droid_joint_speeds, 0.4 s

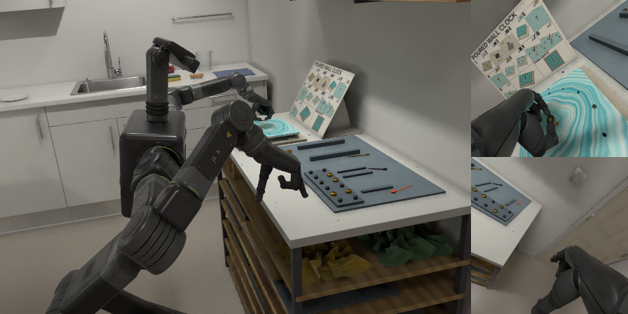R joints 129 90 -80 134 93 -93 44, 338 -337 186, 0 0 -100, 100 0 0, 65, tips 15 -9 124, 15 99 126, 7 44 74, -10 40 66, -21 39 60. L joints 89 96 -73 83 88 -61 3, 429 648 70, 0 0 -100, -97 -26 0, 6, tips 17 -31 107, 18 -61 108, 6 -44 67, -10 -41 60, -22 -41 54. Torso joints 202. Base. Camera 181 -1267 645, 6 93 -36, 99 -9 -7

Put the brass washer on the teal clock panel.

[-0.01, 0.01, -0.01, 0.01, -0.01, 0.01, 0.00, 0.33, 0.000, 0.000, 0.000, 0.000, 0.000, 0.000, 0.000, 0.000, 0.000, 0.000, 0.000, 0.000, 0.000, 0.000, 0.000, 0.20, 0.02, -0.24, -0.01, -0.02, 0.04, 0.00, 0.98, 0.000, 0.000, 0.000, 0.000, 0.000, 0.000, 0.000, 0.000, 0.000, 0.000, 0.000, 0.000, 0.000, 0.000, 0.000, 0.005, 0.000, 0.000, 0.000]
